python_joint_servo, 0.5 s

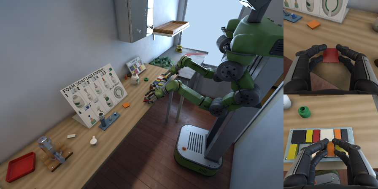R joints -12 -48 69 96 15 -96 139, 487 -173 47, 62 -12 -78, -18 -98 1, 7, tips 18 -12 147, 18 11 147, -18 16 148, -18 -16 148. L joints -14 -45 63 87 -10 -67 142, 544 186 27, 79 21 -57, 26 -97 0, 22, tips 18 20 145, 18 -18 143, -18 -29 146, -18 29 146. Torso joints 659. Base. Camera 253 918 712, 32 -70 -63, -91 -40 -2
right.servo_j([-0.210, -0.836, 1.197, 1.675, 0.260, -1.680, 2.428])
right.gripper.move(0.007)
right.move_thumb(0.018, -0.012, 0.147)
right.move_index(0.018, 0.011, 0.147)
right.move_middle(-0.018, 0.016, 0.148)
right.move_ring(-0.018, -0.016, 0.148)
left.servo_j([-0.240, -0.787, 1.106, 1.511, -0.173, -1.161, 2.475])
left.gripper.move(0.022)
left.move_thumb(0.018, 0.020, 0.145)
left.move_index(0.018, -0.018, 0.143)
left.move_middle(-0.018, -0.029, 0.146)
left.move_ring(-0.018, 0.029, 0.146)
torso.move(0.659)
base.move(0.000, 0.000, 0.000)

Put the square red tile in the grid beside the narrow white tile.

right.servo_j([-0.211, -0.834, 1.197, 1.673, 0.258, -1.680, 2.428])
right.gripper.move(0.038)
right.move_thumb(0.018, -0.027, 0.147)
right.move_index(0.018, 0.027, 0.147)
right.move_middle(-0.018, 0.005, 0.137)
right.move_ring(-0.018, -0.006, 0.136)
left.servo_j([-0.240, -0.788, 1.105, 1.510, -0.172, -1.161, 2.475])
left.move_index(0.018, -0.017, 0.143)
left.move_middle(-0.018, -0.017, 0.143)
left.move_ring(-0.018, 0.016, 0.143)
